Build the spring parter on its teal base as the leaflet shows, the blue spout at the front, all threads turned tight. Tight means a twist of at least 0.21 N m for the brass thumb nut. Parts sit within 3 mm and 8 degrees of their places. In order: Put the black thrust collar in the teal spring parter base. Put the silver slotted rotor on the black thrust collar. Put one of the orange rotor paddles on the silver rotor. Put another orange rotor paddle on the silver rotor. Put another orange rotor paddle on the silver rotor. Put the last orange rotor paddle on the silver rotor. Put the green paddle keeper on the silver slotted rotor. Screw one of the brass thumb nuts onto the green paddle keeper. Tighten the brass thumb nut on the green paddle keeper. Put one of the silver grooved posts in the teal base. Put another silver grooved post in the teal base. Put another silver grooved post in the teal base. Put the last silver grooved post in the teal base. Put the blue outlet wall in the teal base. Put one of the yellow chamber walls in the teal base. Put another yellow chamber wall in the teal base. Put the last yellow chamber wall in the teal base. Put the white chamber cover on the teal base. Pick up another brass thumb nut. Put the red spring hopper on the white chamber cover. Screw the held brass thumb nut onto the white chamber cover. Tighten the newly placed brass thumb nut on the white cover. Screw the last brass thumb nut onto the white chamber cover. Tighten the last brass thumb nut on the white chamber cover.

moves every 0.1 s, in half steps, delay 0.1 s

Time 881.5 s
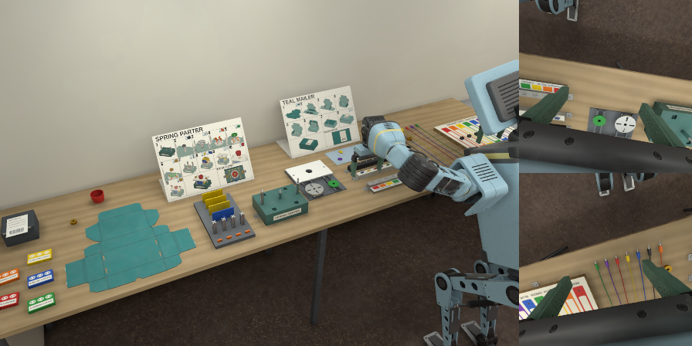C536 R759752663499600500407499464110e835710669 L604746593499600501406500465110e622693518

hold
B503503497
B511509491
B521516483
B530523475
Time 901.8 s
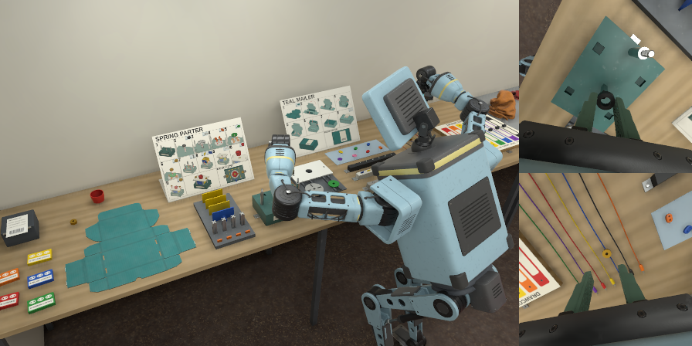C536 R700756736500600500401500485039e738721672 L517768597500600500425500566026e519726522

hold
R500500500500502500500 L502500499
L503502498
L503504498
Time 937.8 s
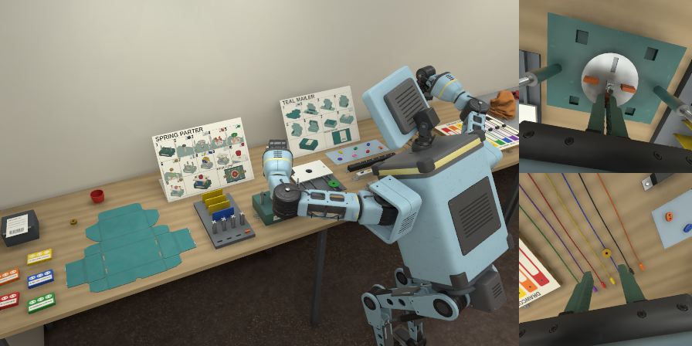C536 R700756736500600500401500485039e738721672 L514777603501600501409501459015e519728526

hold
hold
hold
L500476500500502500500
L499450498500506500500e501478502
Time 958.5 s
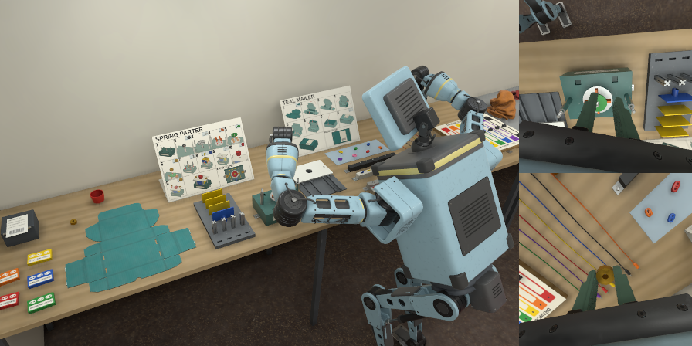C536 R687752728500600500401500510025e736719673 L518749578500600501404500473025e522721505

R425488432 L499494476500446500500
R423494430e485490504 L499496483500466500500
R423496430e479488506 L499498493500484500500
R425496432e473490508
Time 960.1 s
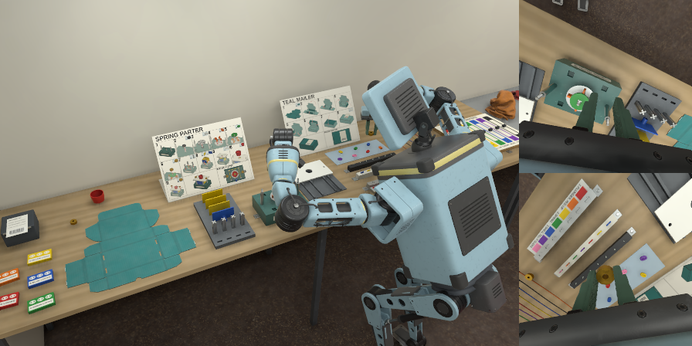C536 R618746664500600500401500510025e693707675 L518748573500600500420500440025e522721502

R429498434
R435500439
R450502455
R469504473
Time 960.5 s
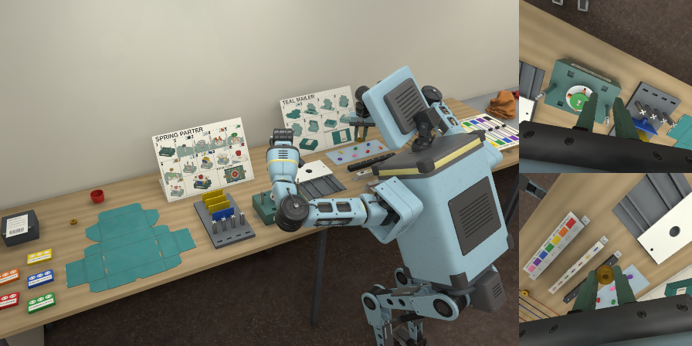C536 R604746650500600500400500510025e678704671 L518748573500600500420500440025e522721502

R486504488
hold
R500500500
hold
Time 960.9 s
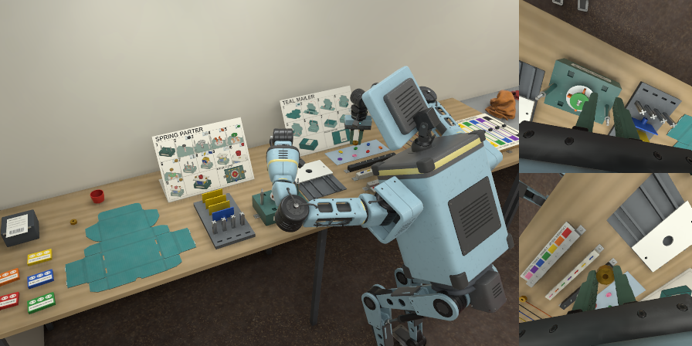C536 R602747649500600500400500510025e676705670 L518748573500600500420500440025e522721502

hold
B500501499
B500505498
B500509497
B500512496
B500515495
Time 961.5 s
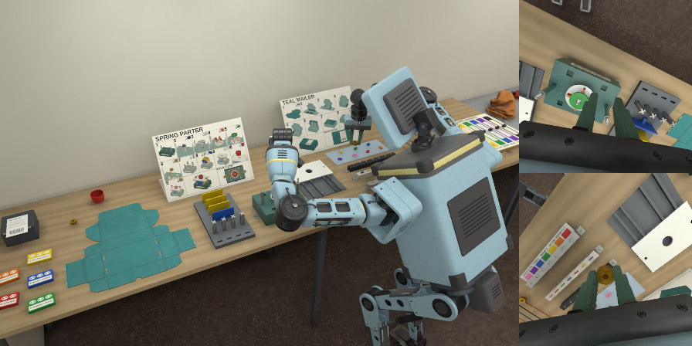C536 R601747648500600500401500511025e674705668 L516748573500600500419500441025e519721501

B500519494
B500522493
B500525492
B500527491
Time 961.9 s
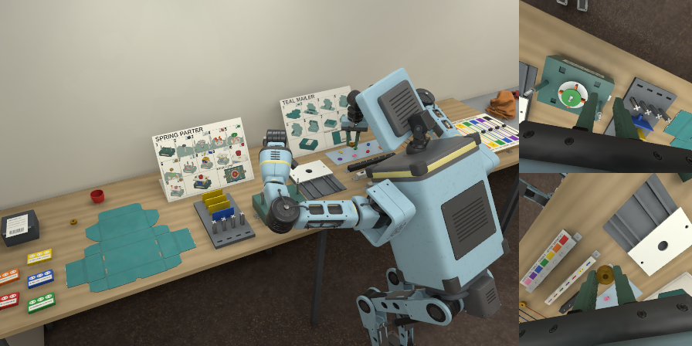C536 R596747644500600500401500513025e670705663 L509748571500600500418500443025e511721499

B500529490
B500531490
B500534489
B500535489
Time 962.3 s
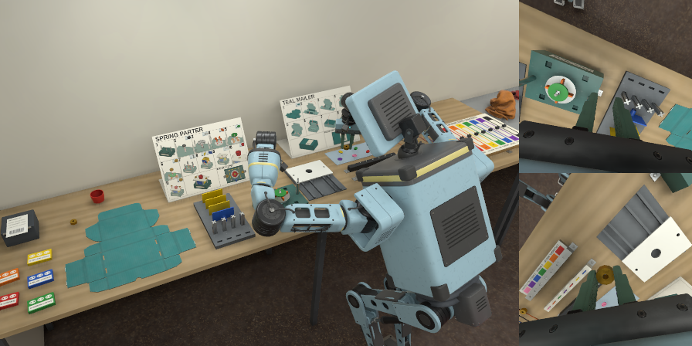C536 R589747638500600500401500516025e662705654 L500748568500600500416500445025e498721496

B499536488
B500538488
B500538488
B500538487
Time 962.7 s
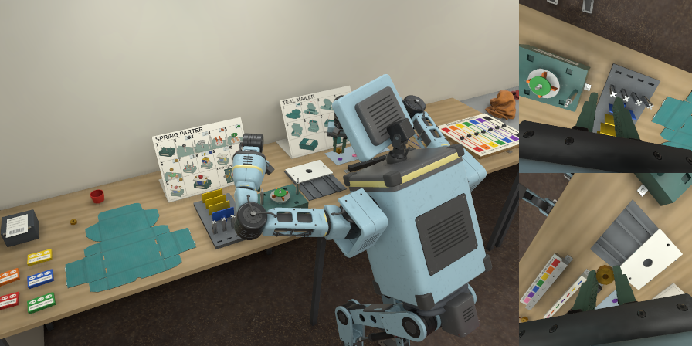C536 R579747631500600500402500519025e653705644 L487748564500600500414500448025e483721492

B500538487
B500538488
B500537488
B500536488
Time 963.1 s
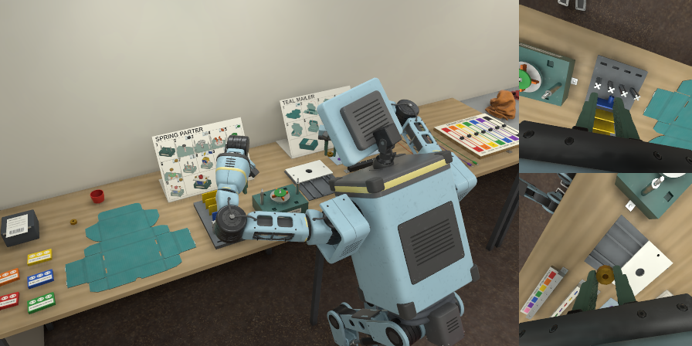C536 R569747624500600500403500523025e643705635 L475748561500600500413500452025e468721489

B500534489
B500533489
B500531490
B500529490
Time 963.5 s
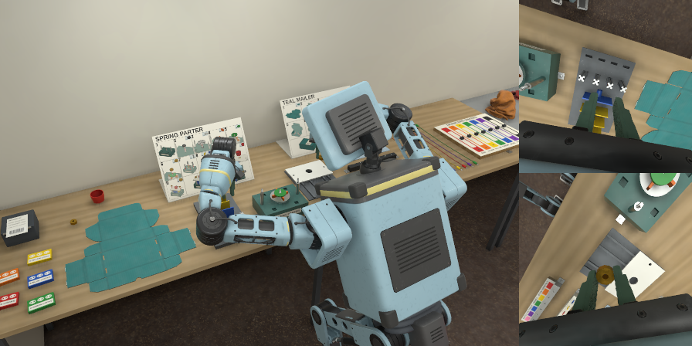C536 R559747619500600500404500526025e635705627 L463748558500600500411500455025e454721487

B500527491
B500524492
B500520494
B500517494
